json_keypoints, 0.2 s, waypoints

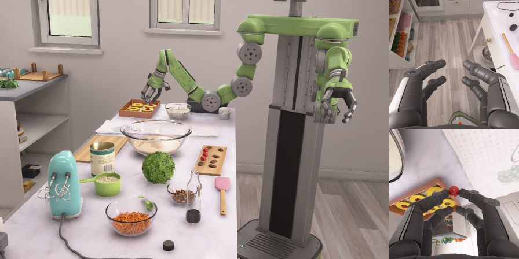R 348 -622 1021, 7 -42 -91, 100 9 4, 16, tips 18 -16 147, 18 16 147, -18 10 145, -18 -10 145. L 475 385 1156, 64 30 -71, 43 -90 0, 31, tips 18 24 147, 18 -23 147, -18 -24 147, -18 23 147. Base. Camera 1854 785 1519, -77 -56 -30, -60 80 3
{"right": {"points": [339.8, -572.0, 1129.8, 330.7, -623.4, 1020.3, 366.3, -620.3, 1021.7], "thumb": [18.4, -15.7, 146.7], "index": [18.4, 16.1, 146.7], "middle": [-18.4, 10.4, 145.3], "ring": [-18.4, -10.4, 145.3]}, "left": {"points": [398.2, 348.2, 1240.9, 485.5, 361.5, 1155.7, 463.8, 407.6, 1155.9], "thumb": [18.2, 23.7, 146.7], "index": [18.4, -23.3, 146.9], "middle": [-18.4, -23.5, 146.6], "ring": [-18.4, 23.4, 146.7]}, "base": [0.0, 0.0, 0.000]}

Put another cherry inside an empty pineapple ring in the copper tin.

{"right": {"points": [302.0, -666.5, 1116.9, 286.9, -710.2, 1005.7, 307.9, -712.9, 1005.9], "thumb": [18.4, -12.0, 145.6], "index": [18.4, 11.1, 145.0], "middle": [-18.4, 10.3, 145.3], "ring": [-18.4, -10.3, 145.3]}, "left": {"points": [398.2, 347.1, 1241.2, 485.5, 360.6, 1156.0, 463.8, 406.6, 1156.2], "thumb": [18.2, 23.8, 146.7], "index": [18.4, -22.9, 147.3], "middle": [-18.4, -24.2, 146.7], "ring": [-18.4, 23.7, 147.1]}, "base": [-0.1, -0.2, 0.000]}
